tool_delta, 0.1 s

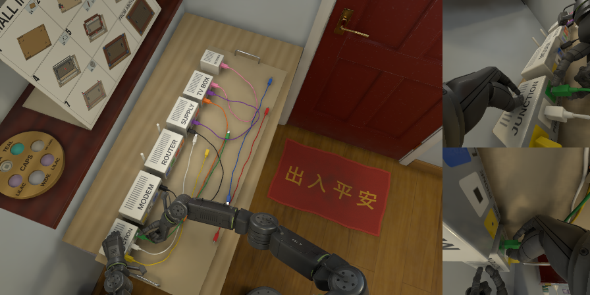R -246 1348 254, -91 10 -40, 20 95 -22, 12, tips 13 22 104, 13 57 105, 5 37 60, -8 33 55, -18 32 49. L -322 1309 238, -15 88 46, 27 48 -83, 0, tips 15 -34 101, 13 -51 105, 6 -37 62, -8 -34 55, -18 -33 50. Base. Camera 1397, 3 91 41, 100 -3 0

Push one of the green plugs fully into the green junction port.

R488505490504499496497t500502500i499498500m500499501r500501503l500500500 L501507512499500500536t500540503i500500500m500500499r500500500l500500500 B500500500
